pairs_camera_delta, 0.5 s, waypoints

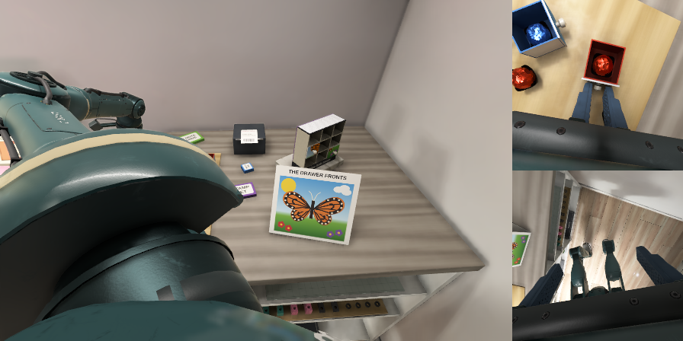R 370 95 124, 0 76 65, 55 54 -64, 110. L -428 -26 741, -35 76 56, -19 -64 75, 18. Base. Head 57 40. Camera 504, 0 -76 -65

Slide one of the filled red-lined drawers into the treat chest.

R: position x=+0 y=+0 z=+0 | L: position x=-2 y=+11 z=+9 | base forward=+0 left=+0 turn_left=+0.0 | head pan=-0.1 tilt=+0.0
